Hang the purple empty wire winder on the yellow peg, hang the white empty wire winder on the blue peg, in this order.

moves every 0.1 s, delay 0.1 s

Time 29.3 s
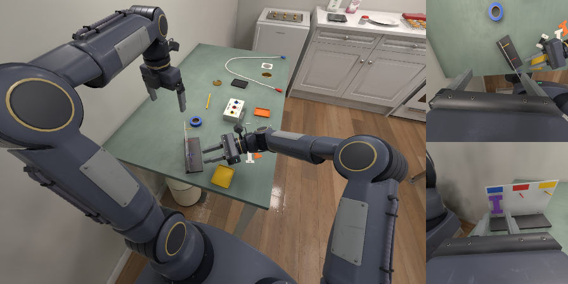C551 R489638343405529486485500599036e576575297 L460595366500600500588500453110e441536290

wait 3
R501499498
hold
hold
R499499498
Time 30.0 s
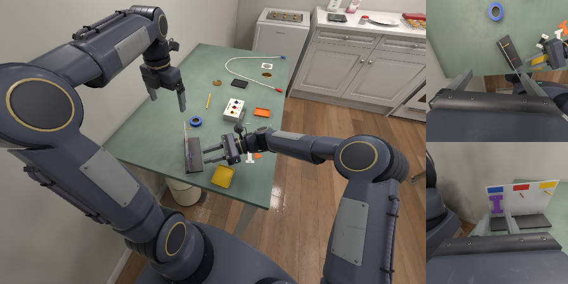C551 R489638343405529486485500599036e576574296 L461595366500600500588500453110e441536290

R492500497
R485502496500499500500
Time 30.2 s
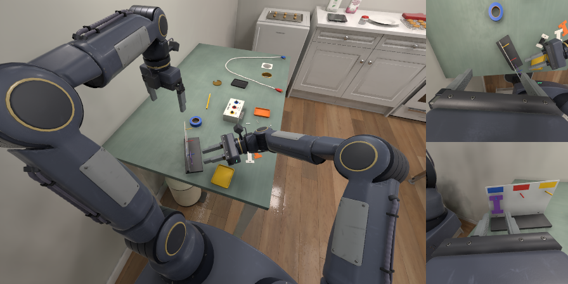C551 R488638343405529486485500599036e576574296 L461595366500600500588500453110e441536290

R480502496
R480502496
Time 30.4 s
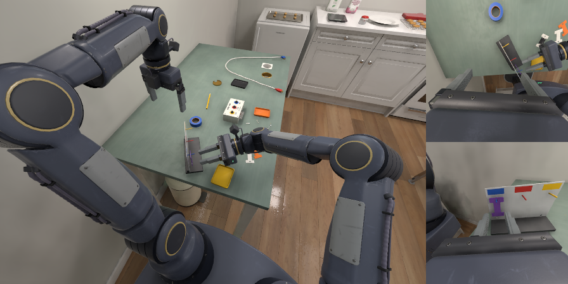C551 R484639342406529485484500599036e574575297 L460595366500600500588500453110e441536290

R483500496
R487499497500500500491
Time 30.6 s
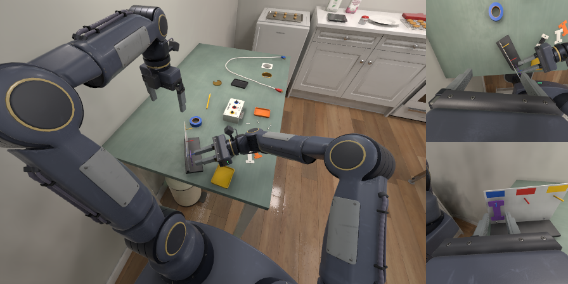C551 R480639341406529485484500599036e572575298 L461595366500600500588500453110e441536290

R492499498
R495499498
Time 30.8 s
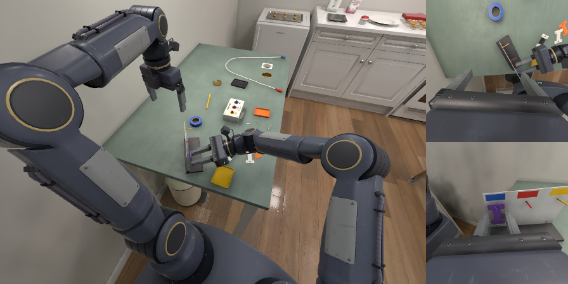C551 R478639341406529485484500599036e570575299 L461595366500600500588500453110e441536290

R498499498
hold
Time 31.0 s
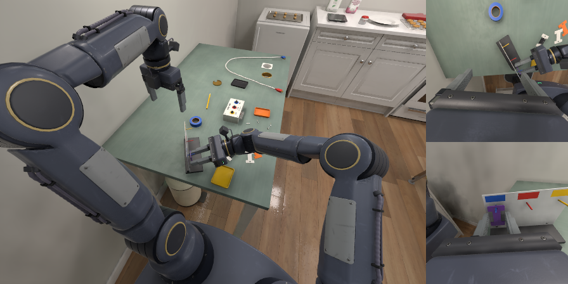C551 R477639341406529485484500599032e570576299 L461595366500600500588500453110e441536290

R500500498500500500491
hold
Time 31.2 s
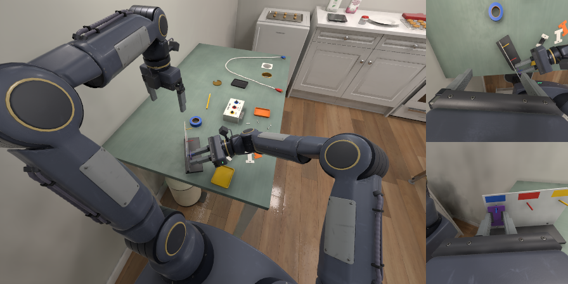C551 R477639341406529485484500599020e569576299 L461595366500600500588500453110e441536290

R501499499501500500492
R501499499
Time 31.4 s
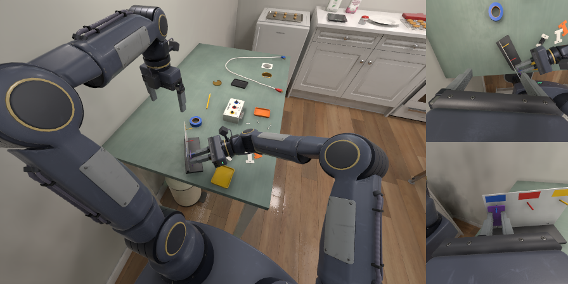C551 R477639341406529485484500599017e569576299 L461595366500600500588500453110e441536290

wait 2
R501498499500500500493
R502498500
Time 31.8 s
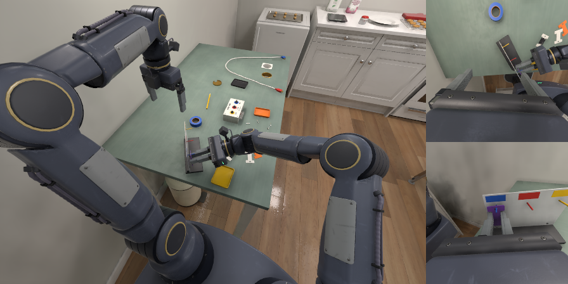C551 R477639341406529485484500599016e570575299 L461595366500600500588500453110e441536290

R505498500
R508498500
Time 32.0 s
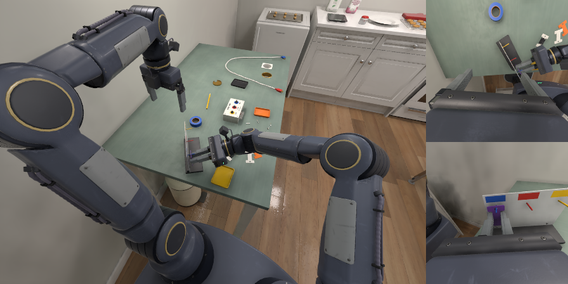C551 R477639341406529485484500599016e570575299 L461595366500600500588500453110e441536290

R509497500
R509497500
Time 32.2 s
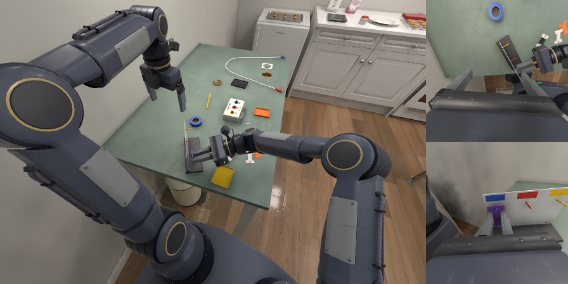C551 R479639341406529485484500599016e570575298 L461595366500600500588500453110e441536290

R510498500
R510498502
